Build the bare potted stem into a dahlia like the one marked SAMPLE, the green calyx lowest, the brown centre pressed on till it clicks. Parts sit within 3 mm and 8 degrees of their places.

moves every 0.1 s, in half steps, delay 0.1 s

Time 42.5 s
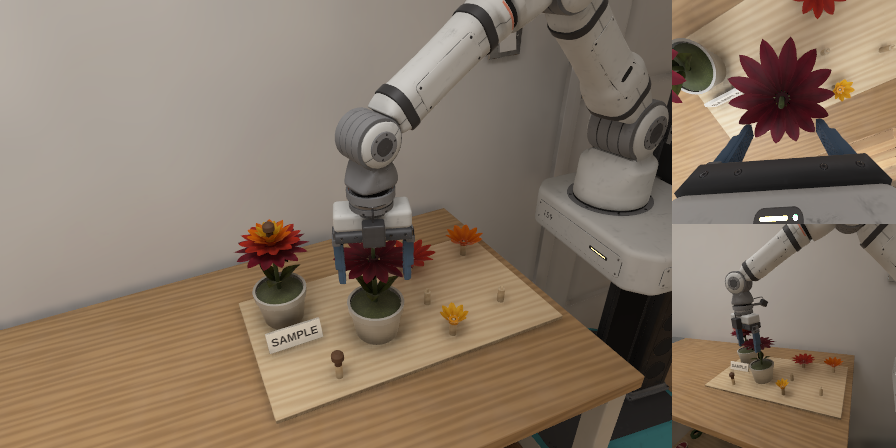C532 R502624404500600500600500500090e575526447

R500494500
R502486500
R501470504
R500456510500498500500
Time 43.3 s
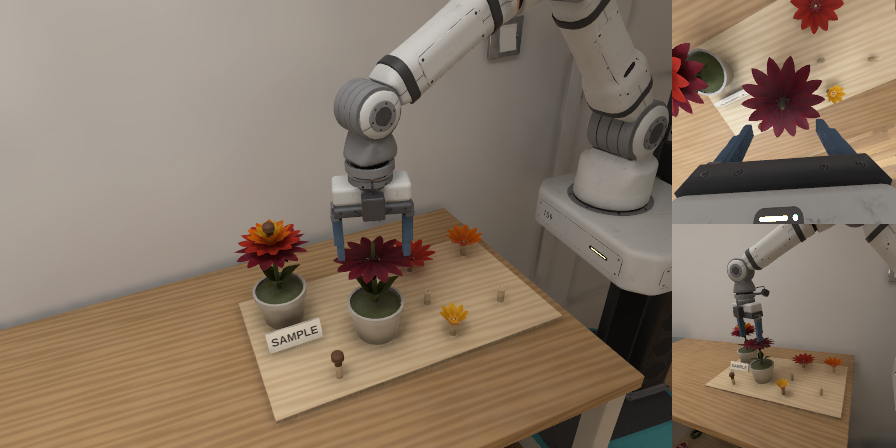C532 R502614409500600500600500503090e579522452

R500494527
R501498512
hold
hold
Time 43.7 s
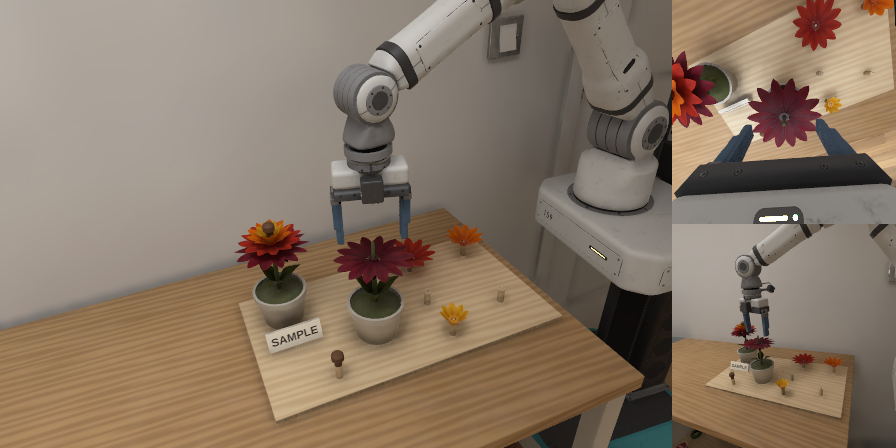C532 R502612415500600500600500504090e580519455

hold
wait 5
R508498517500498500520
R519500537
R530504561500496500500
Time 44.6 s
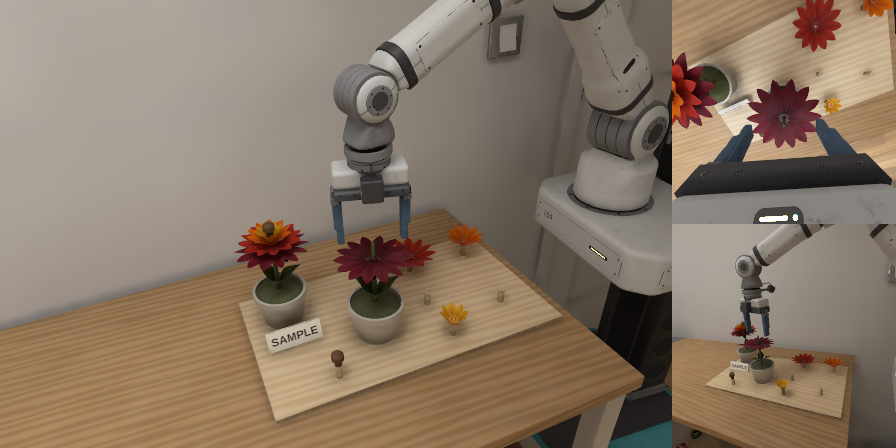C532 R502612416500600500600500505090e581519455

R538512577500494500500
R540528587500494500500
R542544587500492500500
R539560579500490500500
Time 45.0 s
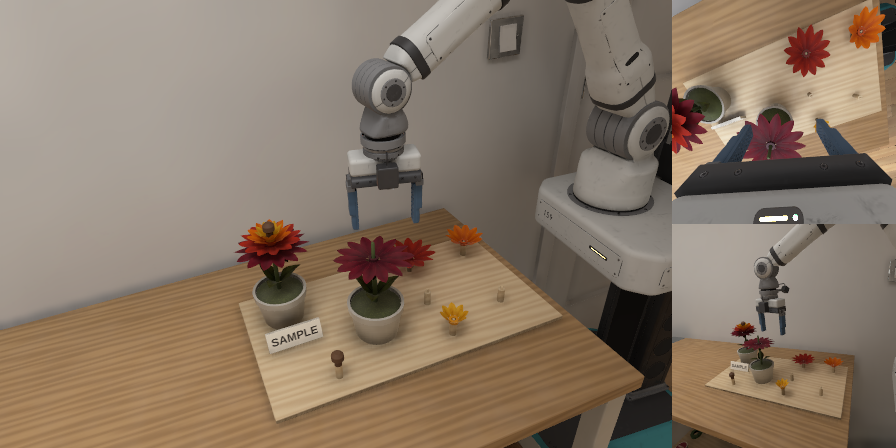C532 R510615432500600500600500508096e587513463

R535572572500492500500
R532582567502492500500
R528586561502492500500
R525580554
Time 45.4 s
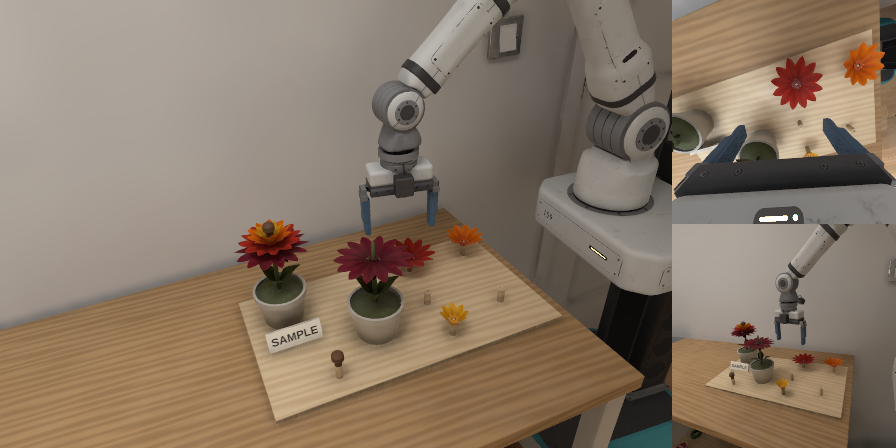C532 R517630447500600500599500514110e587512468

R523572546500496500500
R517556531
R510538516
R502518508
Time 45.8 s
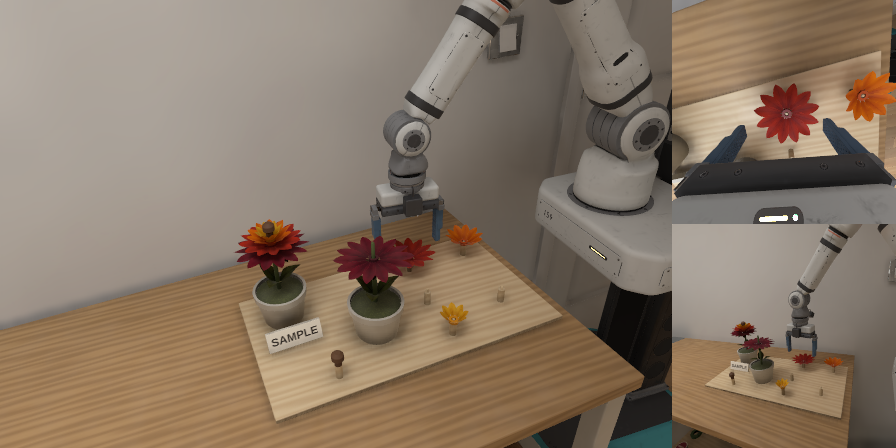C532 R522646457500600500598500518110e580516470

hold
hold
hold
hold
hold
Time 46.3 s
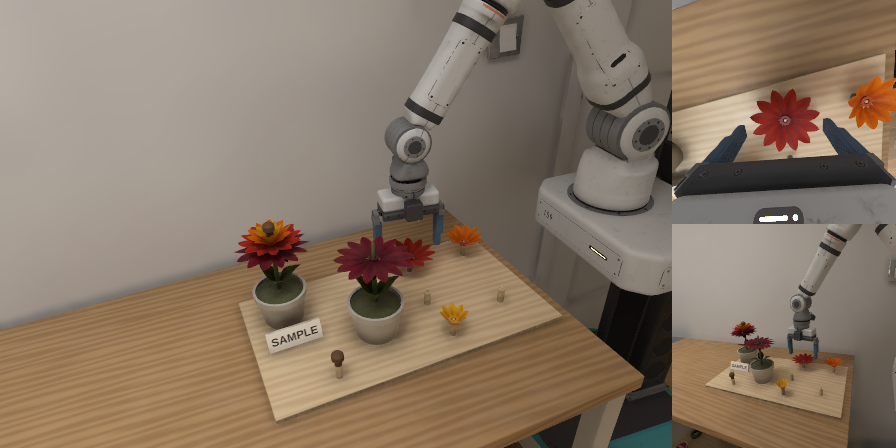C532 R522648458500600500598500518110e579516470

hold
R502510502500502500500
R504520501
R502524502500502500500
R500520500
R500514500
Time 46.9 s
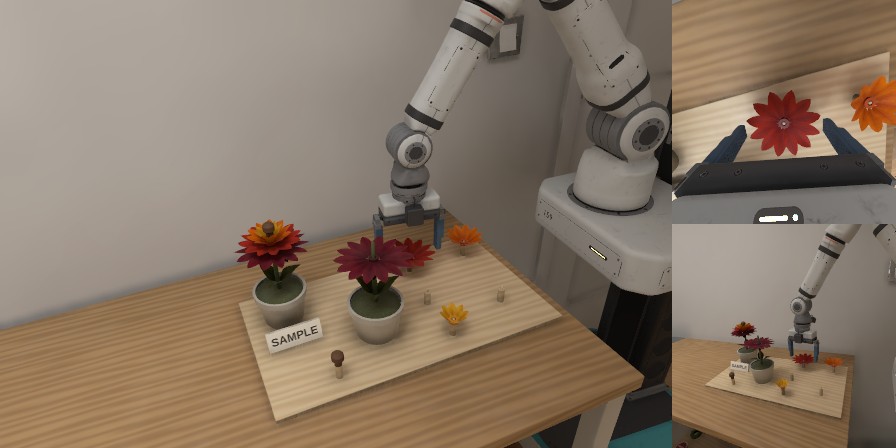C532 R522651458500600500599500517110e577517470

R502510500
hold
hold
hold
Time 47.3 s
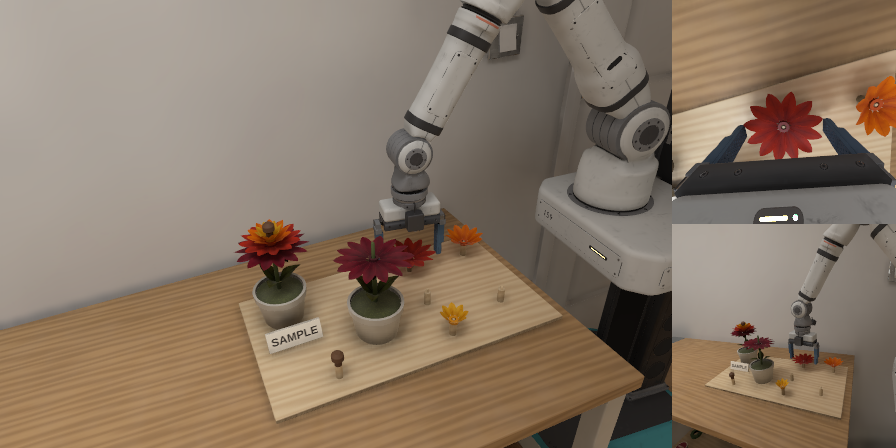C532 R522653458500600500599500517110e576519470

hold
hold
R498500500500500500487
hold
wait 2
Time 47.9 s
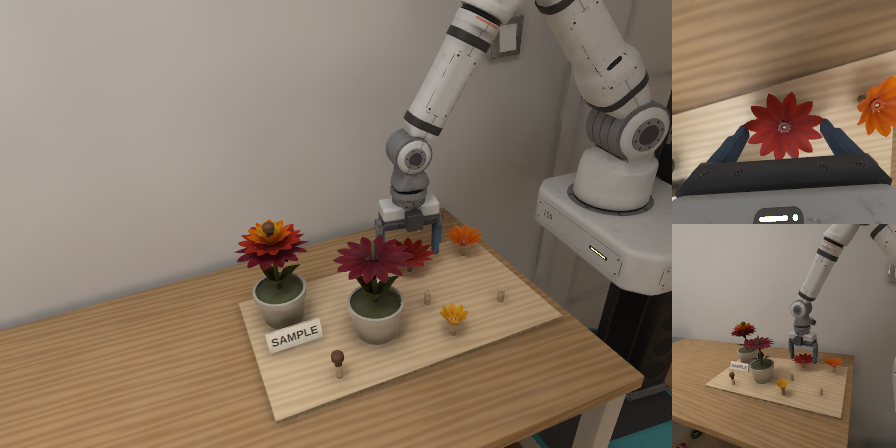C532 R522653458500600500599500517101e576519470

hold
hold
hold
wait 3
R500498502500500500497
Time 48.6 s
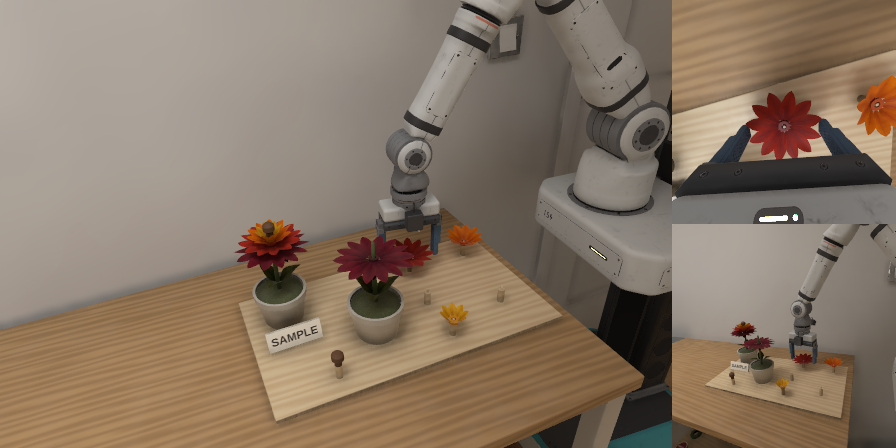C532 R522653458500600500599500517098e576519470

R500500502500500500496
R500500502500500500509
hold
R500500502
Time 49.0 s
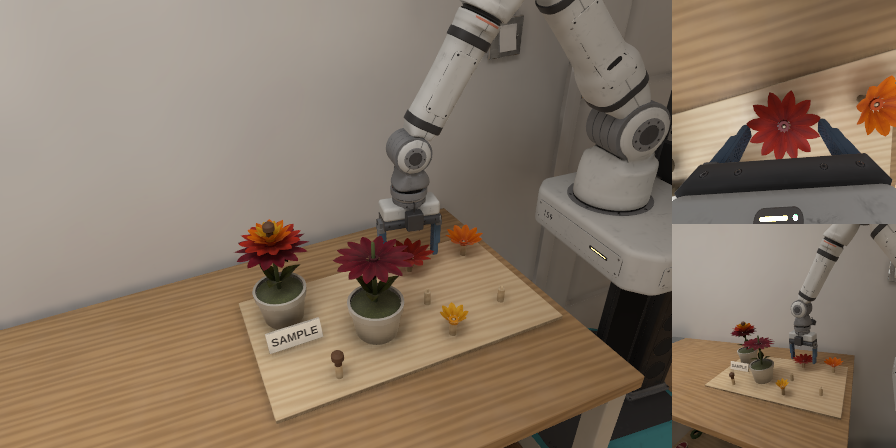C532 R522653458500600499599500517096e576519470

hold
hold
hold
R500488500
R500478500
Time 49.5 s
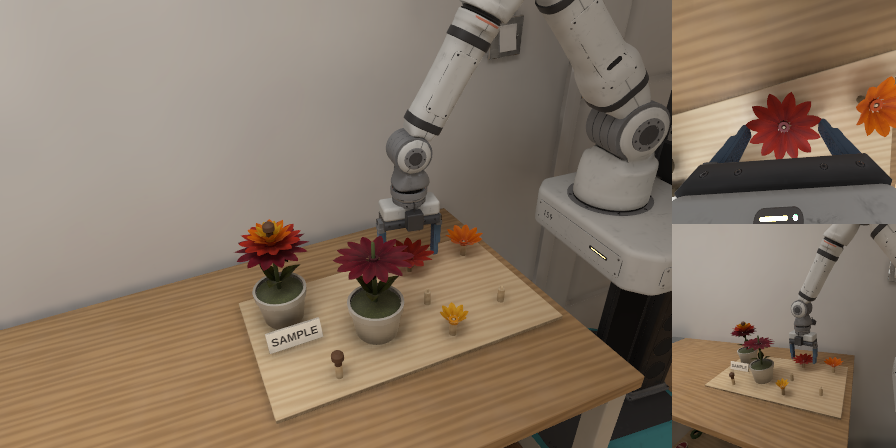C532 R522653458500600500599500517097e576519470

R500466500
R500458498
R495442489
R491426477500502500500
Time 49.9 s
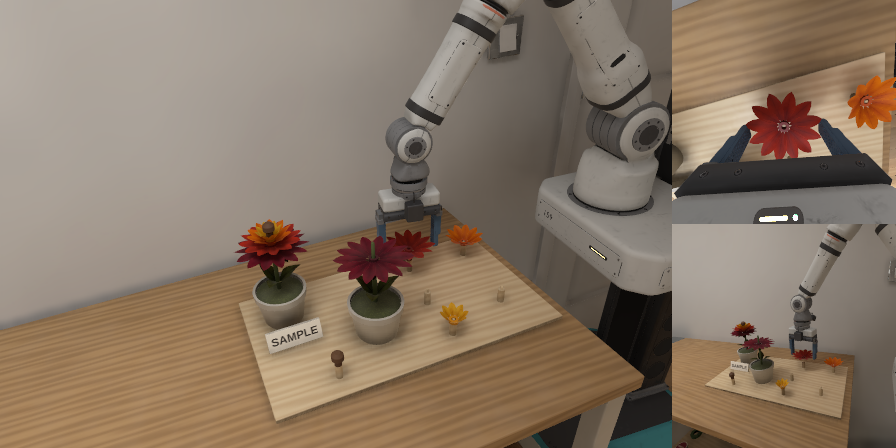C532 R522647458500600500599500517098e580516471

R484412465500504500500
R480406455500506500500
R476406450500506500500
R475410446500506498500
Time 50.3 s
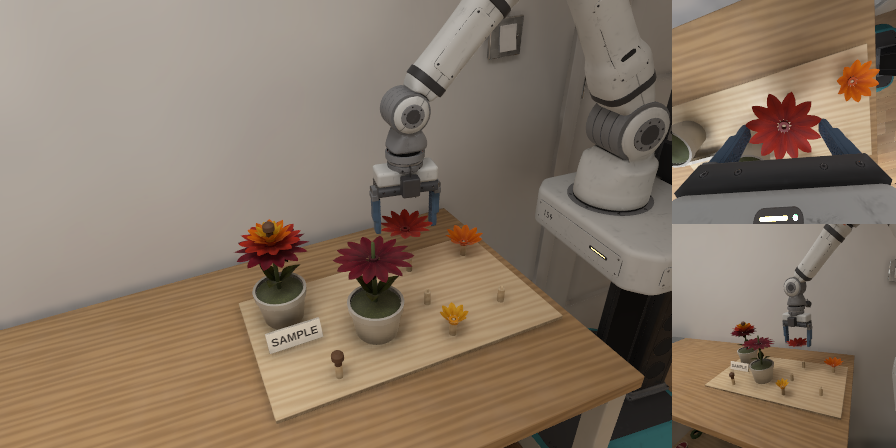C532 R519627450499600500599501513097e590510470

R469418437500508498500
R465430426500508500500
R460450415500508500500
R457466409500506500500
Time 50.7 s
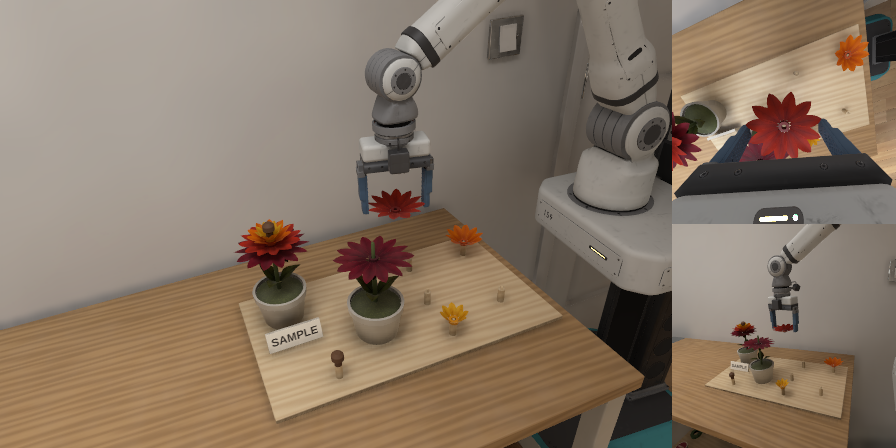C532 R513612438500600500600500509097e591510467

R457484411500506500500
R461498421
R472508441
R481510463
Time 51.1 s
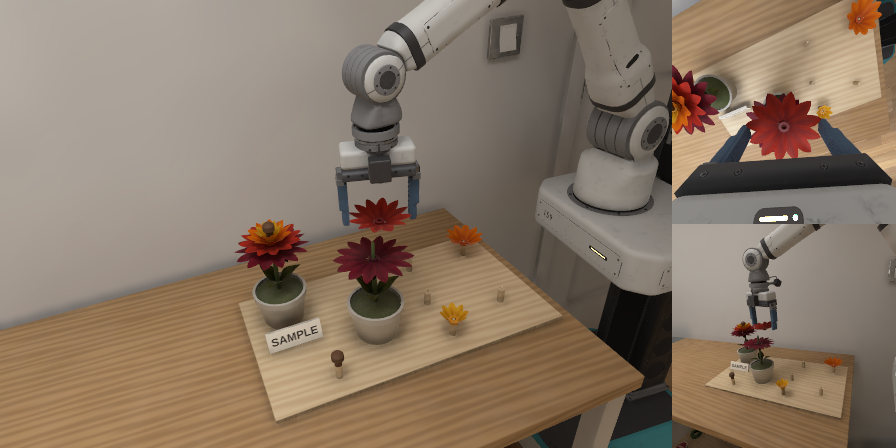C532 R504608418500600501600500505097e582518456

R492506483
hold
hold
hold
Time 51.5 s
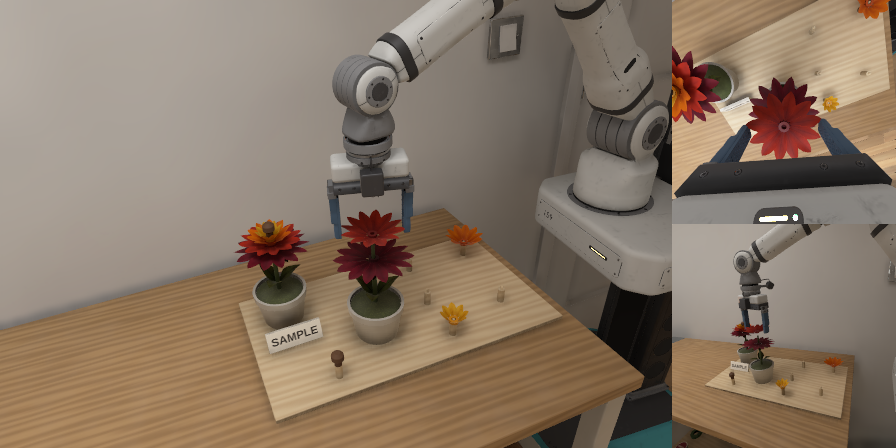C532 R502609415500600500600500505097e581519455

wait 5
R500504502
R501510504
R501512504
R500512502
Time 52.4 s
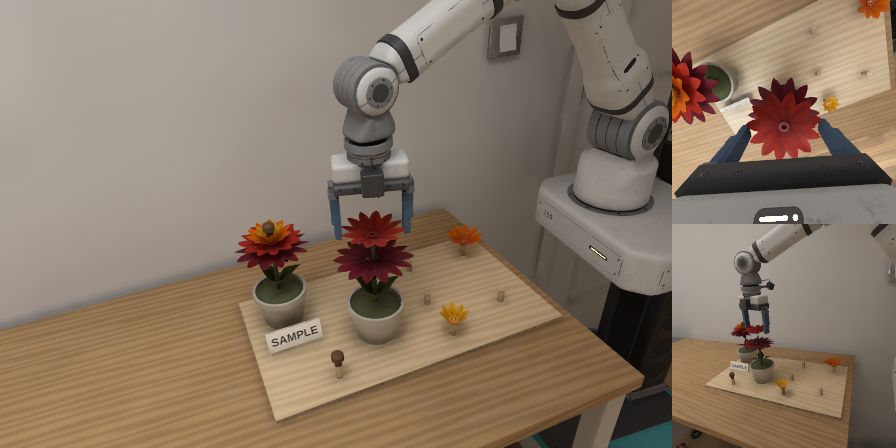C532 R502610415500600500600500505097e581519455

R500510500
R500510500
R500510500
R500510500
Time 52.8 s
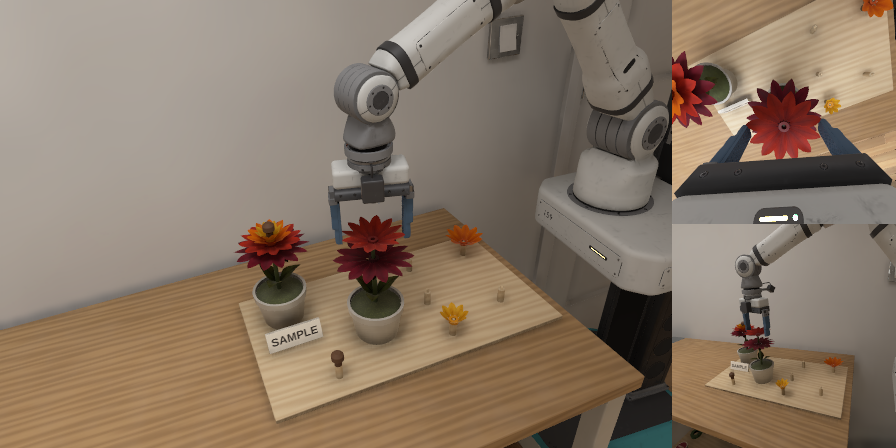C532 R502612415500600500600500505097e580519455

R500508500
hold
hold
hold
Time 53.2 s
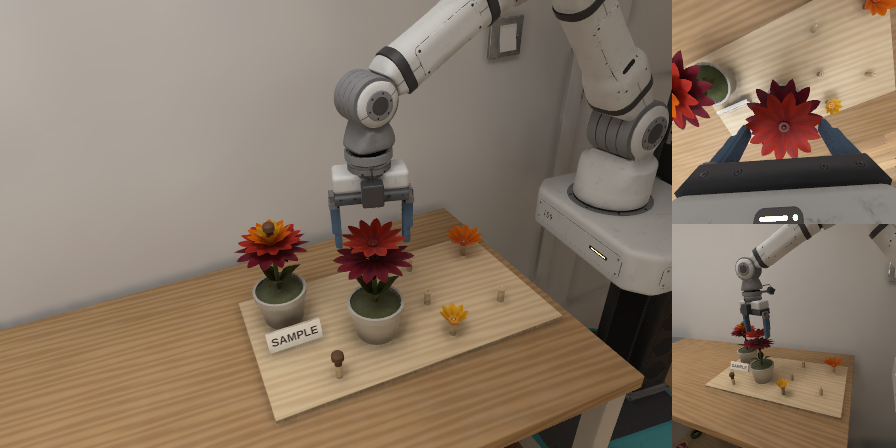C532 R502614415500600500600500505097e580520455

hold
R500508500
R500516500
R500520500
R500518500
R502516502
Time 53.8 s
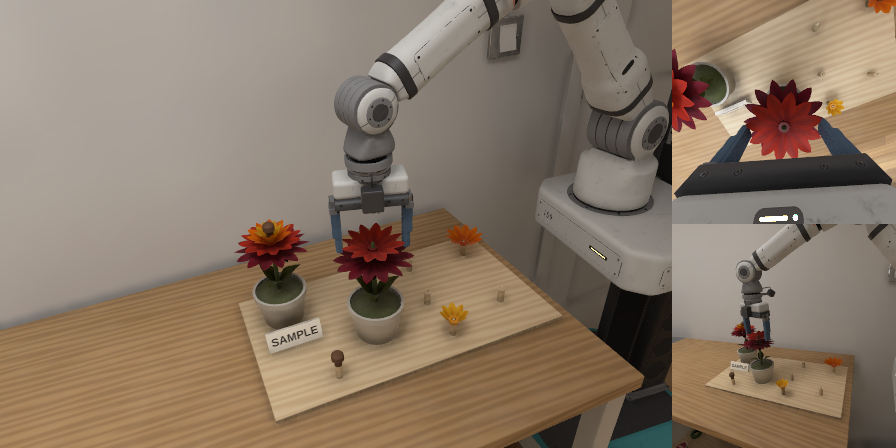C532 R502617415500600500600500505097e578521454

R500512500
R500506500
hold
hold
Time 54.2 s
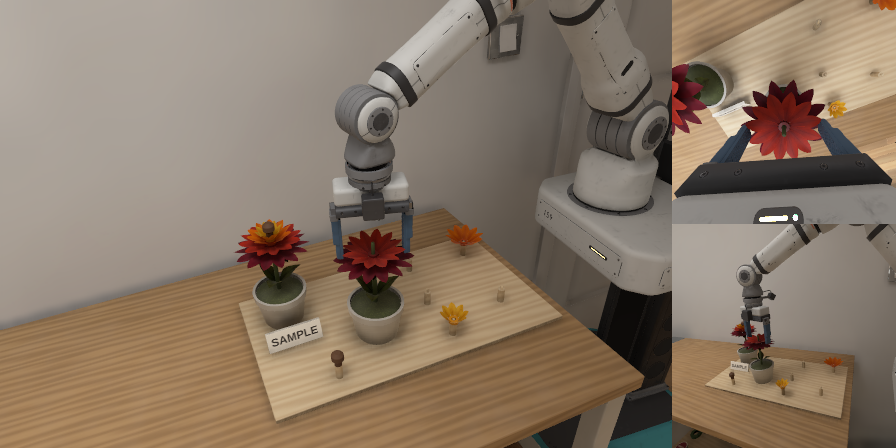C532 R502619415500600500600500505097e578521454

hold
hold
R500500500500500500513
hold
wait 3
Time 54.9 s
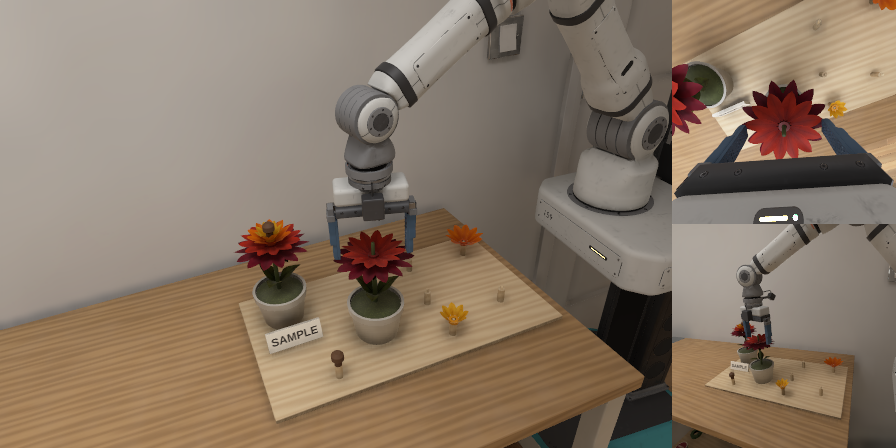C532 R502619415500600500600500505110e578521454

hold
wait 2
R500494500
R500488500
R500476500500504500500
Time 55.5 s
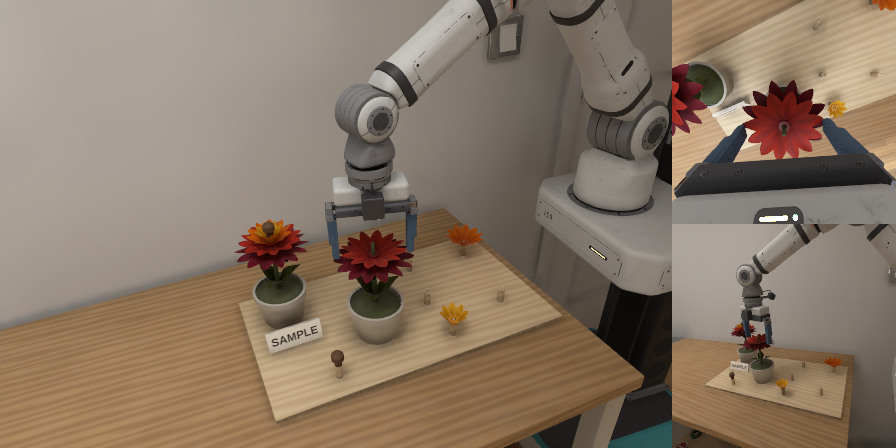C532 R502619415500600500600500505110e578521454

R500466500500506500500
R500462500500506500500
R502468500500504500500
R500480500500504500500
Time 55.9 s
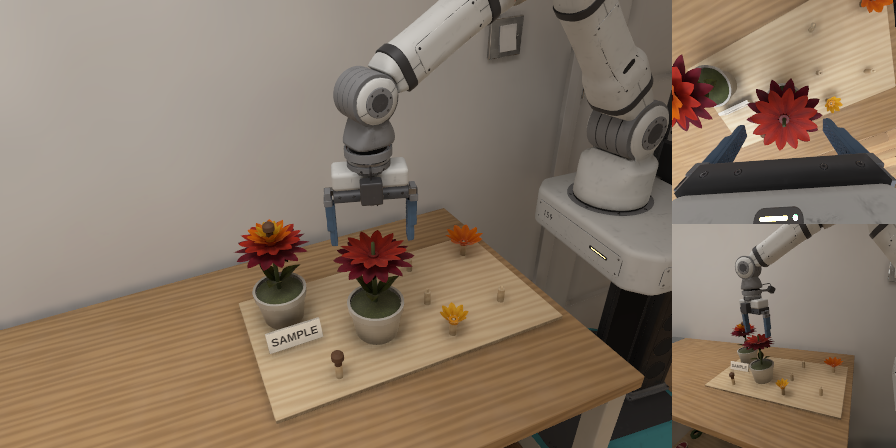C532 R502612415500600500600500501110e580520455

R500490500
hold
hold
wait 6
R513500513
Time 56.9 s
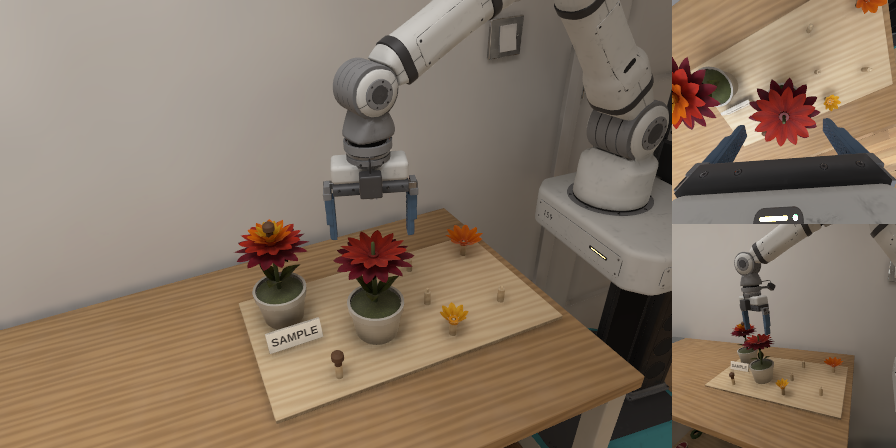C532 R502610415500600500600500500110e581519455

R527500529500502500500
R546500549500506500500
R559506562500508500500
R569514570500510500500
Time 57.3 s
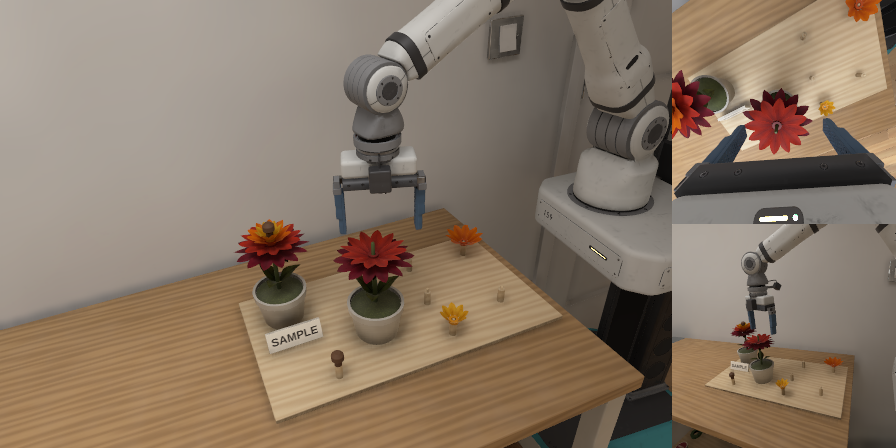C532 R507610421500600500600500498110e585515459

R572522574500512498500
R570534574500514498500
R568544573500514500500
R567550569502514500500
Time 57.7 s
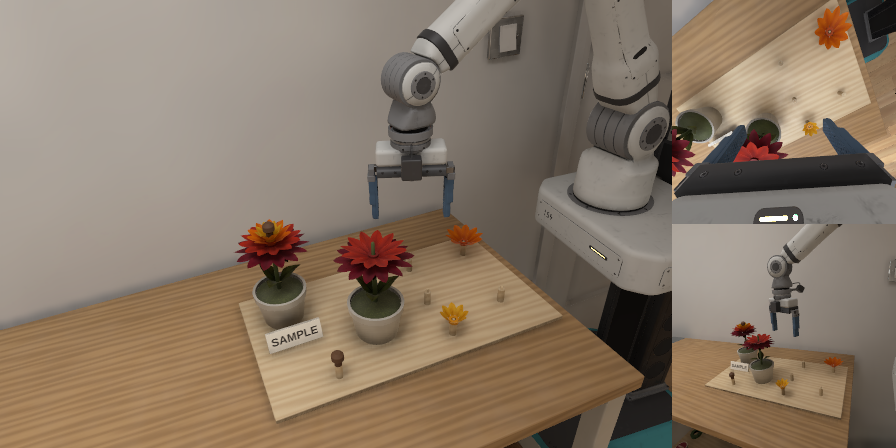C532 R522615436500600499599500489110e596508467

R564556565502516500500
R562560564500514500500
R562560566500514500500
R562560566502512500500
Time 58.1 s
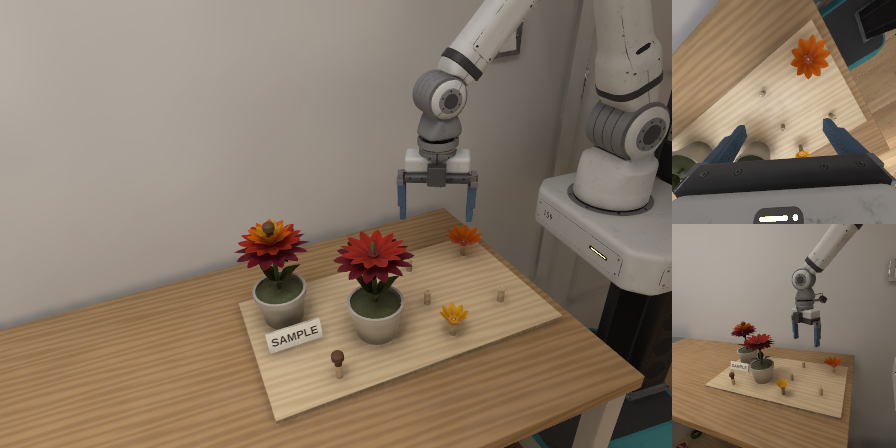C532 R535627450500600500598500479110e601505472

R559560562502510500500
R554558557500508498500
R548552551500508500500
R535540535
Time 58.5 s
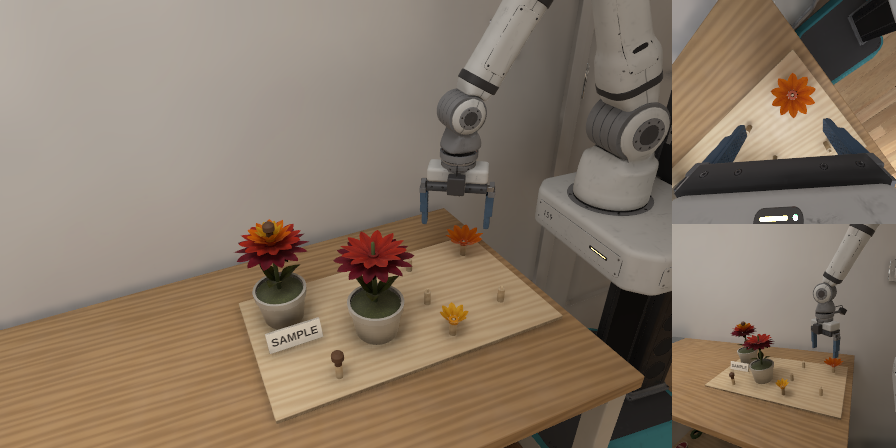C532 R547640464500600499596500471110e601505475

R521528520
R508516508
hold
hold
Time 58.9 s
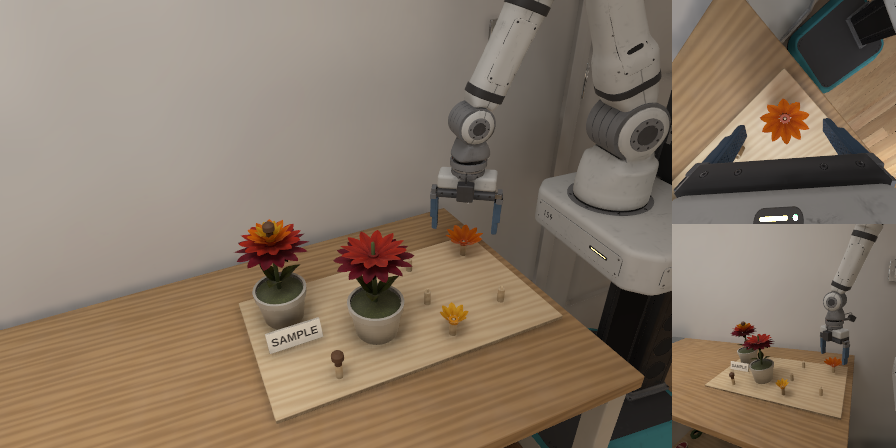C532 R552646469500600500595500469110e598506476

hold
hold
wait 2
R502508500500502500478
R504518499
